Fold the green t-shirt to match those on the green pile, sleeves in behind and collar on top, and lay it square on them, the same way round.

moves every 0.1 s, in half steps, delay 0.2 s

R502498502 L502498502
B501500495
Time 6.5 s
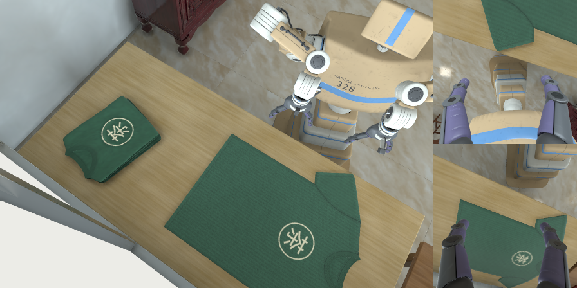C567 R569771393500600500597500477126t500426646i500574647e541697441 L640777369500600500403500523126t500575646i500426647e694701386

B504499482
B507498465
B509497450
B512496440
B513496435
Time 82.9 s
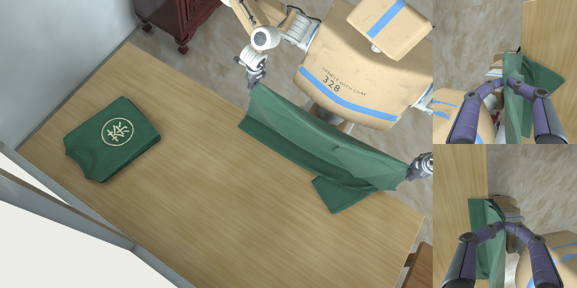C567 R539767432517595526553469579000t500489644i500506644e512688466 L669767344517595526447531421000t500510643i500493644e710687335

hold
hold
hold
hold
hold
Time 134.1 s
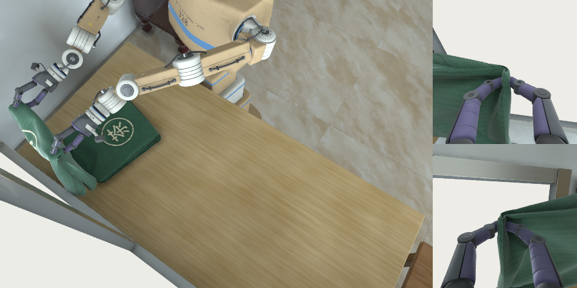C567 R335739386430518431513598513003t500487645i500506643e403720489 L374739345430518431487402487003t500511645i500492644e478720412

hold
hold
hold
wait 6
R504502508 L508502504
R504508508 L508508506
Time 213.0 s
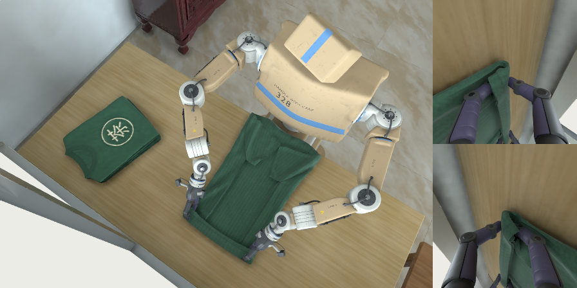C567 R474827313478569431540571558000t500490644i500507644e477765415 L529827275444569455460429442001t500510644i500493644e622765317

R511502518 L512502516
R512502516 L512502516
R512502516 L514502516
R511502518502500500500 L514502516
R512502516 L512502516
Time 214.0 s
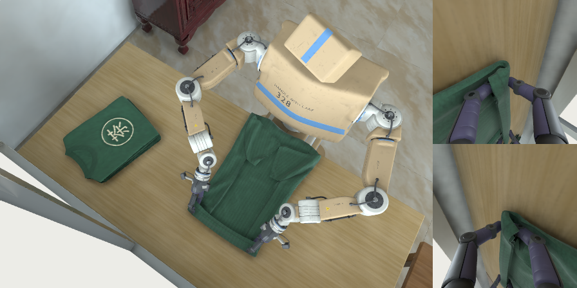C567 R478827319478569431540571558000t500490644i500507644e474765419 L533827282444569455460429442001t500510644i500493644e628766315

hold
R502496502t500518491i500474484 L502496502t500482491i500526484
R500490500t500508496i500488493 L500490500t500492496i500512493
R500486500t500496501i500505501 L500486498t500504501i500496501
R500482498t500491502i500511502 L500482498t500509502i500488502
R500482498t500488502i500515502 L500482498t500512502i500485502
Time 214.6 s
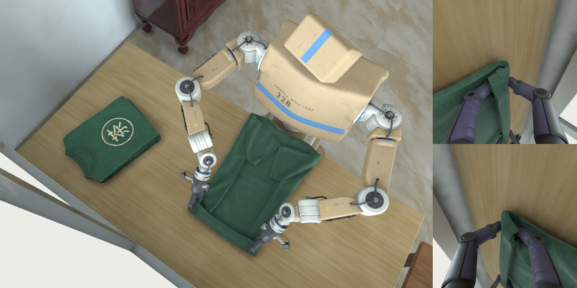C567 R478827319478569431540570559000t500490644i500507644e474764419 L533827282444569455460430441001t500510644i500492644e628765315

R500484498i500512502 L498486500i500488502
R500490500t500494501i500508501 L498488500t500506501i500493501
R500492500t500495500i500506500 L498490500t500505500i500495500
R500492498 L498492500i500496500
R500492498t500495500i500505500 L498494500t500504500i500495500
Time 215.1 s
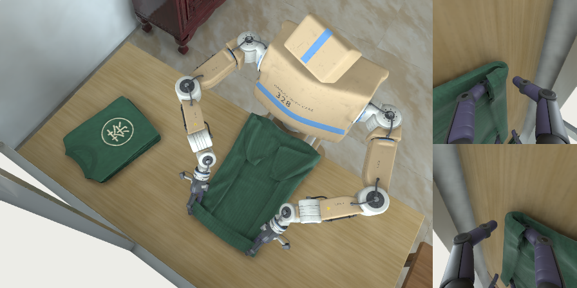C567 R477823318478569431540571559027t500478646i500521647e474763419 L533823281444569455460430442028t500523646i500478647e627764315

R498494498i500504500 L500494498t500503500
R498494500t500495500i500505500 L500492498t500505500i500495500
R500492500i500504500 L500492498
R500490500t500496500i500504500 L500492500t500504500i500496500
R506488504t500498500i500503500 L504488508t500502500
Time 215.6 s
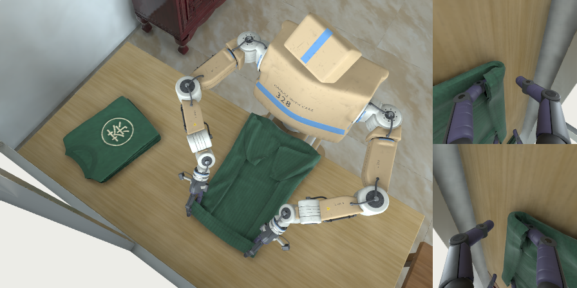C567 R477822317478569431540571559040t500471646i500528646e474762418 L532822280444569455460429442040t500529646i500472647e627763315

R512482510502500498500t500496500i500505500 L506482516502498498500t500504500i500495500
R519472521504500496500 L511474526504498496500
R527466525506500496500t500496500i500504500 L513466536506500496500t500504500i500495500
R533462529508500496500i500503500 L515460540508500496500i500497500
R535460529508500494500t500498500 L515460542508500494500t500502500
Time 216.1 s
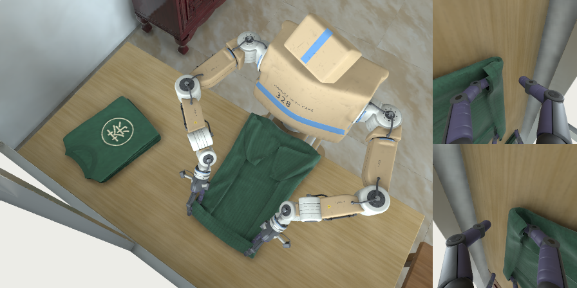C567 R479819319479570432541569559051t500466646i500533646e474760418 L533819282445571456459431440051t500534646i500467647e627761315

R535460531510500494500 L517460543508500492500
R533458533510500494500t500499500i500501500 L517458545510500492500t500501500i500499500
R533458533510500492500i500501500 L517458545510500492500
R535458533510500492500t500499500i500502500 L517458545510500492500t500501500i500499500e488456506
R535458531510500492500i500501500e512452492 L517460543510500492500i500499500e492446506
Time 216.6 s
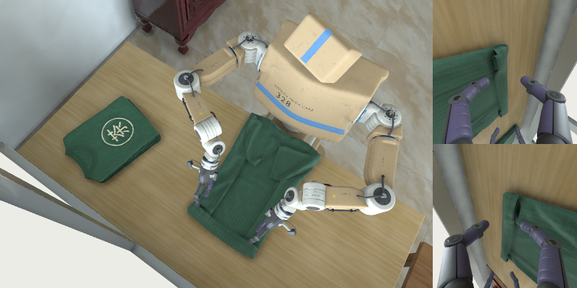C567 R488809327483576437544563564056t500463646i500536646e474753418 L537809293448576461456437435057t500537646i500464647e627754314

R535460533512500494500t500499500i500501500e512440496 L519460543510500492500t500501500i500499500e496436510
R531462533510500494500e512442498 L519462543510500492500e500444510
R529466529508500494500e512450500 L517464539508500494500e496452512
R523472523508500496500e510462500 L513472530506500496500e500462510
R515480518506500496500e510474500 L509480522506500496500e500474506
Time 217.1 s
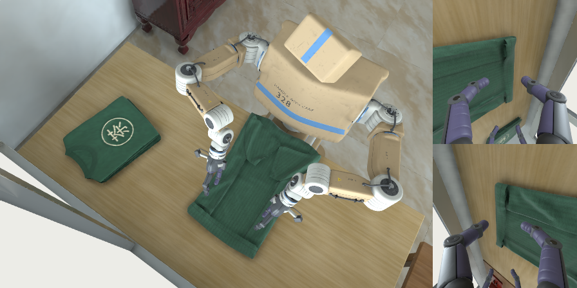C567 R497799335488582444547554569058t500462646i500537646e476740418 L542799305453582468453446430059t500538646i500463647e626740316

R508488510 L506488512e498488504
hold
R502498502
hold
hold
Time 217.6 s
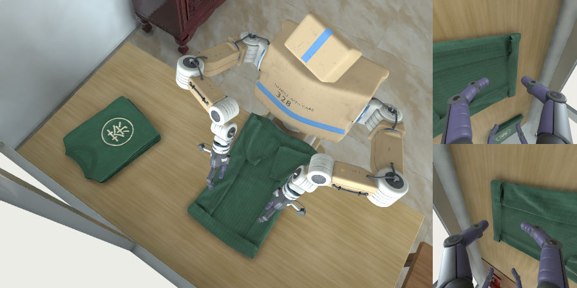C567 R500795339490584448549550571059t500462646i500537646e477733419 L544795309455585471452450428059t500538646i500463647e626733318

hold
B498500500
B490500500
B477500500
B465500500
B455500500
B447500500
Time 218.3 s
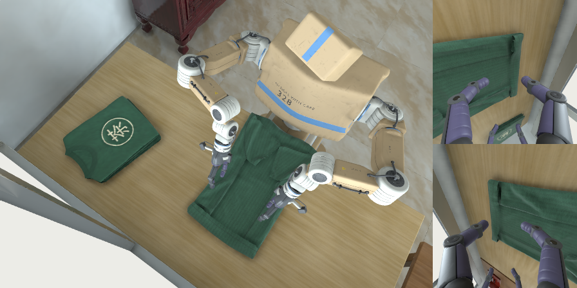C567 R502795342490585448549550571059t500462646i500537646e479733422 L546795312455585471451450428059t500538646i500463647e629733321

L500500500 B441500500
B435500500
B435500500
B434500500
B438500500
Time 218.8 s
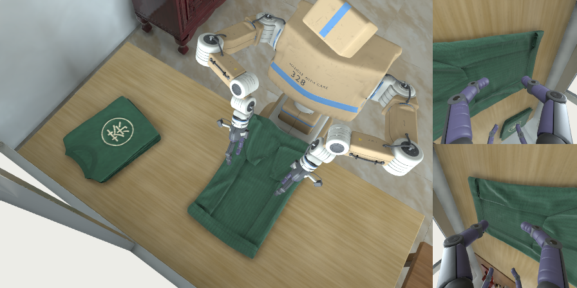C567 R519795367490584448549550571059t500462646i500537646e496733446 L562795337455585471452450428059t500538646i500463647e645733345

B443500500
B451501500
B460501500
B471500500
R500498500 B484500500
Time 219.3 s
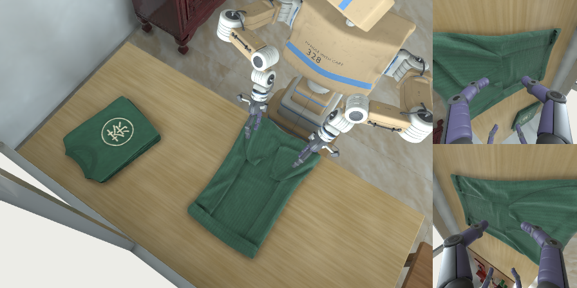C567 R537795393490584447549550571059t500462646i500537646e514734472 L580795363455585471452450428059t500538646i500463647e662733371

hold
hold
hold
hold
hold
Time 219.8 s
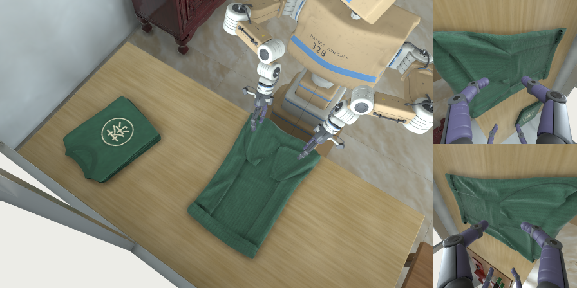C567 R541795399490585448549550571059t500462646i500537646e518734479 L585795369455585471452450428059t500538646i500463647e667734378

hold
hold
R506500502502500498500 L500500506502500500500
R512504504502500496500t500501500i500499500e504496498 L500502510506500498500t500499500i500502500e496496502
R518508507504498492500e506490498 L498508514508502498500i500501500e494494504
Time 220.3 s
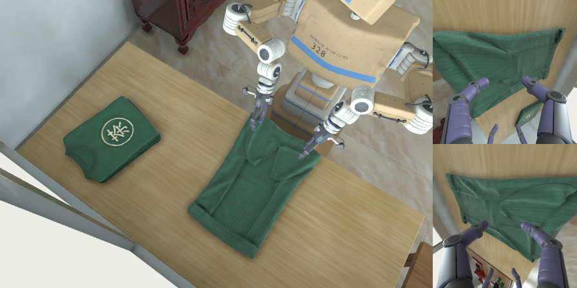C567 R541795399490584448549550571059t500462646i500537646e518734479 L585795370455585471452450428059t500538646i500463647e667733378

R522510509506498490500e506490498 L495510518512502498500e494498502
R526514507508498488500t500504499i500494499e506500492 L495516522514502496500t500495499i500506499
R528520507510498486500t500501500i500499500 L495520522516502496500t500499500i500501500
R528526507510498484500t500505499i500493499 L493524522518502497500t500496499i500506499
R528526505510498484500t500500501i500500501 L493526522518502497500t500500501i500501500
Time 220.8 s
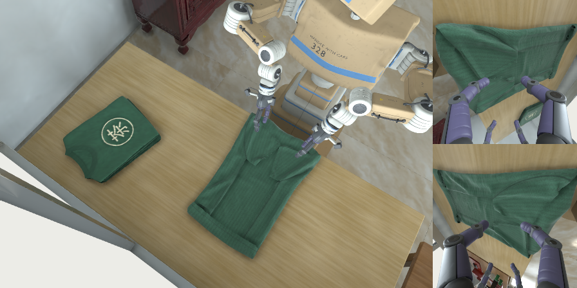C567 R546798400496588452551543574056t500463646i500536646e519732478 L584798373457588479450458425055t500537646i500465647e666733379

R526526505510498486500t500503500i500495500 L493526522516504496500t500499500i500500501
R524528505510496486500t500500501i500500501 L491528520516504496500i500500501
R524530503508496486500t500501500i500501500 L491530520518502497500t500499500i500500501
R522532501510498484500t500501500i500499500 L491534520518502495500i500501500
R520532499510498486500i500501500 L492532516516502496500t500496500i500507499
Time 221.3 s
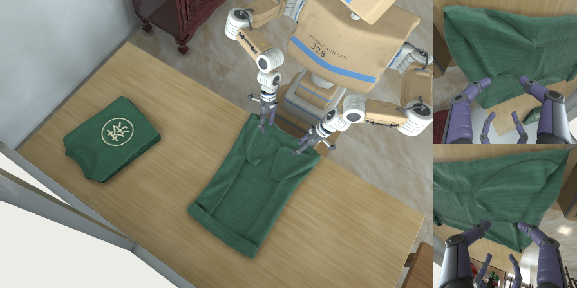C567 R553806401509592461555528579048t500467646i500531646e520737475 L581806379460591495447472420051t500534646i500467647e663738378

R518534497508498486500i500499500 L492534516516502496500t500499500i500502499
R518538497508500488500t500501500 L492536516514500496500t500499500
R518540497510500488500t500501500i500499500 L490540514514500494500i500498500
R514538496508500490500 L492538512512500494500t500499500
R512534496506500492500 L492532510510500496500
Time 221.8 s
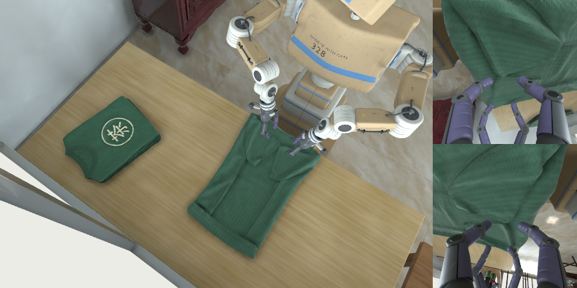C567 R559816401522593469556514582047t500468646i500531647e522744471 L579816383464593510445487418045t500532646i500471646e658745379

R510524498504500494500 L496526508508500498500
R508516500504500496500 L498516506
R504508500502500498500 L500508504502500500500
hold
L502498502
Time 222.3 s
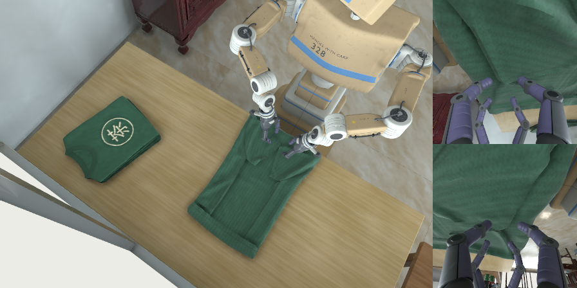C567 R561825399529593476557504582046t500468646i500531647e525749468 L577825385467593518444496417045t500531646i500470646e653750381

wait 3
R500500504 L502498502
R500502504502500498500 L502500502502500498500
R502504502 L502504502
R502504502502500498500 L502504502502500498500
R502504502502500498500 L502504502502500498500
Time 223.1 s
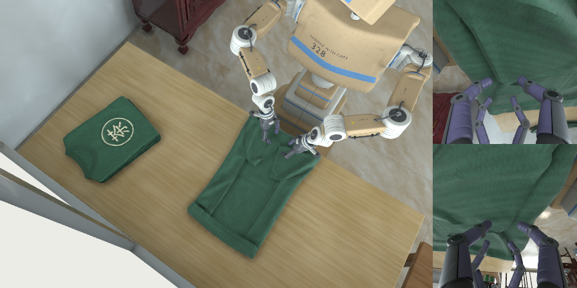C567 R561826400529593476557503582046t500468646i500531647e526750468 L577825386467593519444497417045t500531646i500469646e652750381

R500504502502500498500 L502504502502500498500
R500504502 L502504502
R502504502502500500500t500501500i500499500 L502502502502500500500i500501500
Rt500506499i500492499 L502500502t500495499i500506499
R500498500t500512497i500482496 L500500500t500496500i500503500
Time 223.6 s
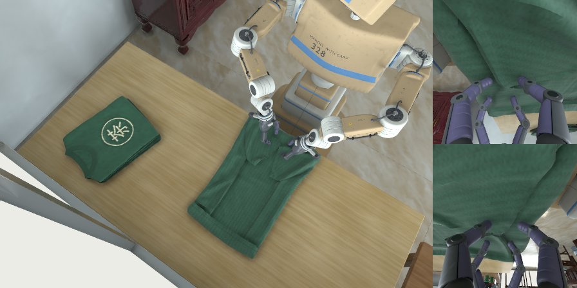C567 R561827399531592478556501583046t500468646i500531647e526751467 L576827385469593521444500417045t500531646i500469646e651751382

R498496500t500521494i500471490 L500498500t500493499i500510498
R498498498t500521493i500472489 L500496500t500498501i500502501
R498498498t500512497i500485495 L500496498t500493499i500510498
Rt500503501i500497501 L500498498t500486496i500519494
R500496500t500500502i500502503 L500498500t500483494i500524491
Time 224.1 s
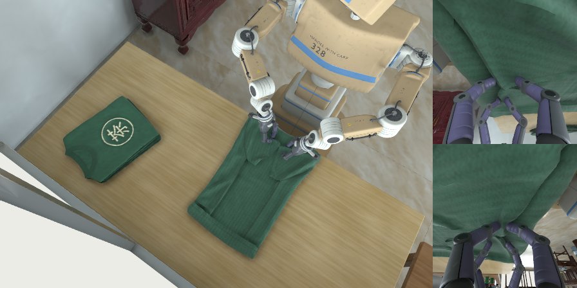C567 R561828399531593479557500582000t500488641i500505639e527751466 L576828385469593521444500417032t500525645i500477645e650751383

R500496500t500494503i500510505 L500496500t500489497i500515495
R500496500t500490503i500515505 L500496500t500497500i500503500
R498498498t500492502i500512504 L500498500t500500502i500499503
R498498498t500496501 L500498500t500502502i500496503
Ri500501501 L500498498t500505502i500492504
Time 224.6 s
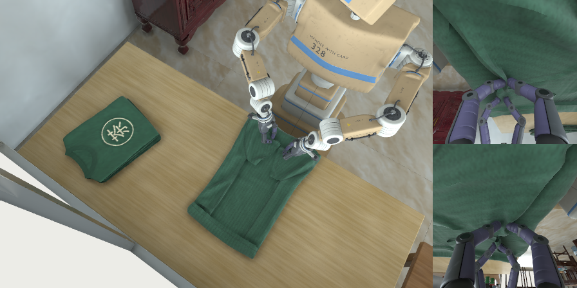C567 R560828398531593479557500582013t500483645i500513644e528751465 L575827384469593521444500417000t500511642i500494641e649751383

R500496500t500505499i500493498 L500496498t500507503i500489504
R498498500t500511497i500483494 L500496498t500504502i500493503
R498498498t500519492i500473487 L500498500
Rt500520491i500472485 L500498500
R500496500t500514494i500481490 L500498500t500494498i500509497
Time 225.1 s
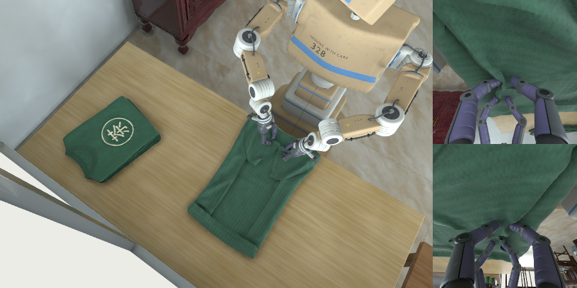C567 R560828397531593479557500582012t500484644i500513644e529751465 L575827383469593521444500417017t500517646i500484646e648751384

R498496500i500481491 L500496500t500488495i500518493
R498498500i500480490 L500496500t500482492i500527487
R500498500t500516493i500478488 L500498498t500481491i500526485
R500498500t500518491i500476486 L500498498t500482491i500525485
R500496498i500475485 Lt500482491i500526485
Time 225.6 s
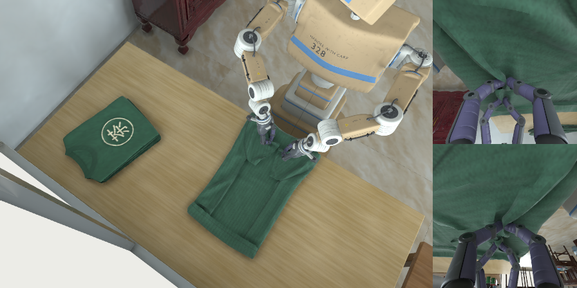C567 R559828396531593479557500582000t500490643i500506643e530751464 L574828382469593521444500417000t500510643i500494643e647751385

R500496498t500519490i500474485 L500496500
R498498500 L500496498i500526484
R500498502 Lt500481490i500527484
Ri500474484 L502498502
hold
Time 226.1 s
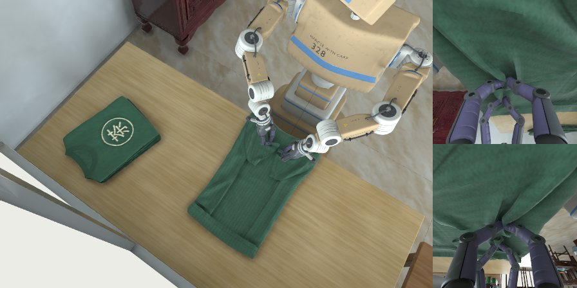C567 R558828395531593479557500582000t500490644i500506643e531751463 L573827381469592522444500417000t500509644i500494643e646751385

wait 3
L504498504
R502498504 L504498506
hold
L504498504
hold
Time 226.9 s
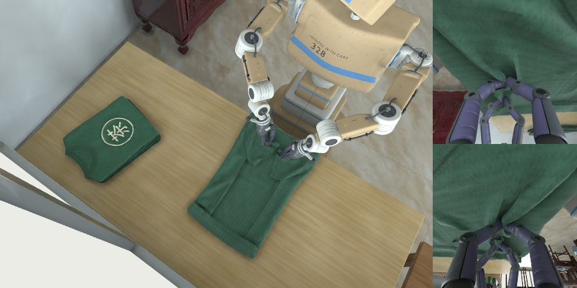C567 R559828395531593479557500582000t500490644i500506643e531751463 L573828381469593521444500417000t500509644i500494643e646751385

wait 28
Re504494494
Re506484500
Re504478496
Re506478498
R502496504 L504494502
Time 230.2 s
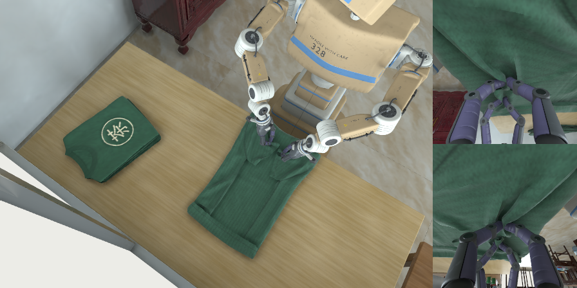C567 R559828395531593479557500582000t500490644i500506643e531749464 L574828381469593521444500417000t500509644i500494643e646751385

R502494502 L506486500
R502492502 L510478498
R502490502 L514470496
R502490502 L518466497
R502490502 L518466495
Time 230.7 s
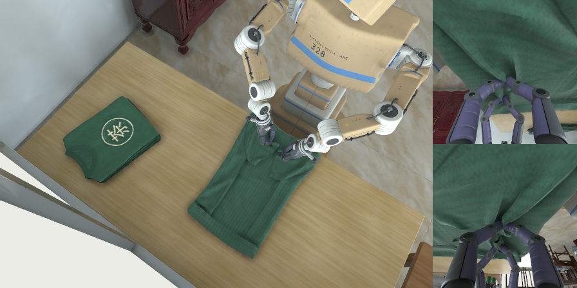C567 R559827395531593479557500582000t500490644i500506643e531745464 L574825381469593521444500417000t500509644i500494643e647750385

R502492502 L522468493
R502492502 L522468491
R504492500 L524468489
R508494498 L526470489
R512494496 L528472487500500498500
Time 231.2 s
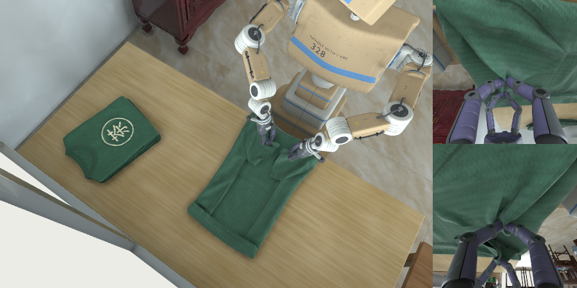C567 R559826395531593479557500582000t500490644i500506643e531744464 L579817378468592521444500417000t500509644i500494643e652745382

R514494492 L530474485
R516492490 L530476485
R518492489 L528478485e518478495
R518492489 L524482489
R520494489 L518486493
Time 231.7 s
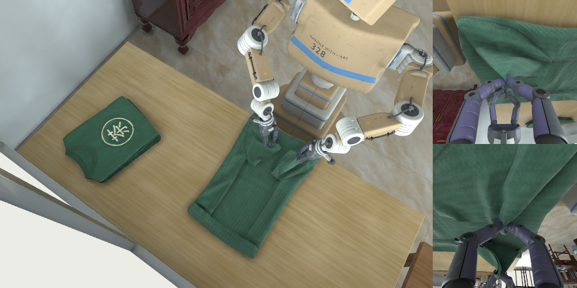C567 R562825393531593479556500583000t500490644i500506643e534744462 L586810374469593521444500417000t500509644i500494643e658741380

R520496489 L512494498
R520496487
R520496487
R520498489
R520498489
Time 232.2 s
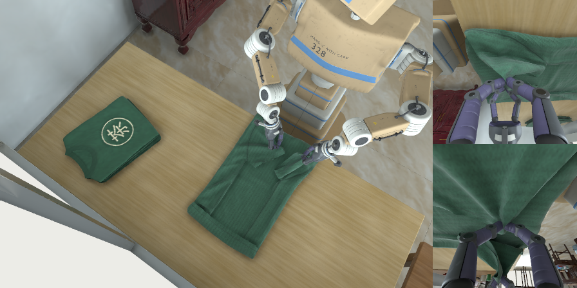C567 R567824388531593479557500583000t500490644i500506643e541744458 L590808371469593521444501417000t500509644i500494643e661738379

R520500489
R518500489
R518500489
R518500489
R516500492e530510489
